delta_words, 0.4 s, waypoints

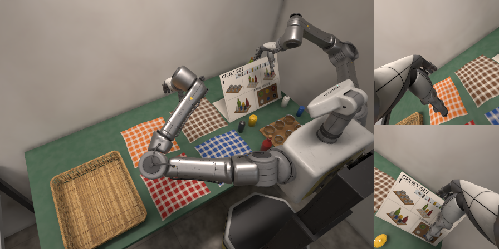R 391 812 1064, 0 100 0, -49 0 87, 104, tips 9 -10 133, 25 112 135, 7 113 135, -11 113 131. L -62 818 824, 0 100 0, 49 0 -87, 104, tips 9 10 133, 25 -112 135, 7 -113 135, -11 -113 131. Base. Camera 1165, -1 78 63, 100 1 0

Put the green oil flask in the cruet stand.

R right 1 down 1 away 11 cw 1 close 3t500504501i500496501m500495500r500495500 L left 1 down 1 away 1 B500500500
